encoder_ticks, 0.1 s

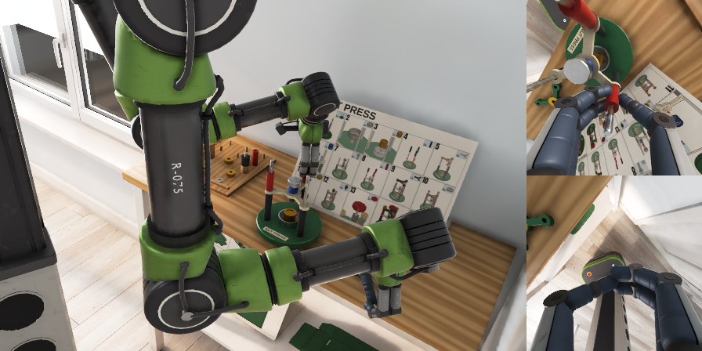R joints 18 -7 108 41 -99 96, 422 -255 119, 0 0 -100, -28 -96 0, 0, tips 0 -4 128, 12 4 130, -12 5 130. L joints -16 12 91 -36 -91 -108, 557 141 149, 0 -6 -100, 50 87 -5, 7, tips 0 13 145, 12 -12 146, -12 -11 147. Torso joints 771. Base. Camera -88 -629 770, 47 70 -55, 85 -52 7
2251,1968,3275,2513,923,3139,0,0,-4,128,12,4,130,-12,5,130,1863,2187,3083,1643,1009,822,7,0,13,145,12,-12,146,-12,-11,147,771,0,0,2048

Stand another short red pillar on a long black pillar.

2251,1968,3275,2513,923,3139,0,0,-4,128,12,4,130,-12,5,130,1863,2187,3082,1643,1010,823,11,0,15,145,12,-14,146,-12,-14,147,771,0,0,2048
